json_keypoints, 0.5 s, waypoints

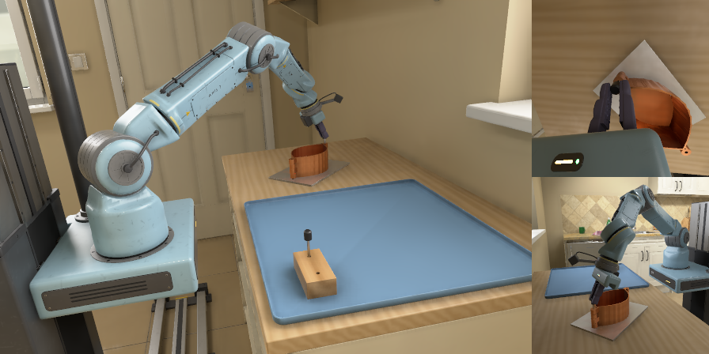R 625 452 102, 42 6 -91, 15 -99 0, 12. Base. Camera 239 -766 406, 14 94 -33, 98 -17 -9
{"arm": {"points": [575.0, 443.9, 210.5, 622.9, 467.5, 101.8, 627.8, 435.8, 101.8]}, "base": [0.0, 0.0, 0.000]}

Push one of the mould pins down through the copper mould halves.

{"arm": {"points": [575.2, 443.7, 195.0, 624.0, 461.5, 86.4, 627.1, 441.7, 86.4]}, "base": [0.0, -0.1, 0.000]}
